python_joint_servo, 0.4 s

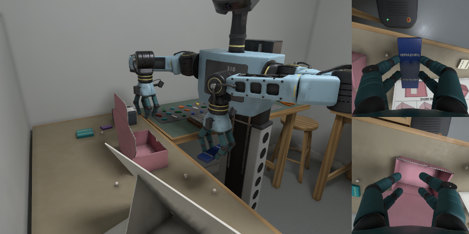R joints 77 69 -67 136 94 -101 -23, 339 -221 181, 0 -1 -100, 0 100 -1, 34, tips 19 -25 131, 19 25 131, -19 25 131, -19 -24 131. L joints 104 53 -100 135 96 -84 -9, 329 142 151, 0 0 -100, 0 100 0, 34, tips 18 24 130, 19 -27 131, -19 -26 131, -19 24 130. Torso joints 671. Base. Camera 855 528 521, -63 -68 -37, -74 67 1
right.servo_j([1.342, 1.196, -1.166, 2.374, 1.645, -1.770, -0.406])
right.gripper.move(0.034)
right.move_thumb(0.019, -0.025, 0.131)
right.move_index(0.019, 0.025, 0.131)
right.move_middle(-0.019, 0.025, 0.131)
right.move_ring(-0.019, -0.024, 0.131)
left.servo_j([1.809, 0.923, -1.753, 2.362, 1.677, -1.474, -0.152])
left.gripper.move(0.034)
left.move_thumb(0.018, 0.024, 0.130)
left.move_index(0.019, -0.027, 0.131)
left.move_middle(-0.019, -0.026, 0.131)
left.move_ring(-0.019, 0.024, 0.130)
torso.move(0.671)
base.move(0.000, 0.000, 0.000)

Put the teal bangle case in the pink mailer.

right.servo_j([1.358, 1.253, -1.139, 2.328, 1.676, -1.789, -0.484])
right.gripper.move(0.045)
right.move_thumb(0.019, -0.033, 0.131)
right.move_index(0.019, 0.033, 0.131)
right.move_middle(-0.019, 0.034, 0.131)
right.move_ring(-0.019, -0.033, 0.131)
left.servo_j([1.809, 0.922, -1.753, 2.363, 1.678, -1.475, -0.151])
left.gripper.move(0.019)
left.move_thumb(0.018, 0.001, 0.121)
left.move_index(0.019, 0.014, 0.110)
left.move_middle(-0.019, 0.014, 0.110)
left.move_ring(-0.019, -0.014, 0.110)
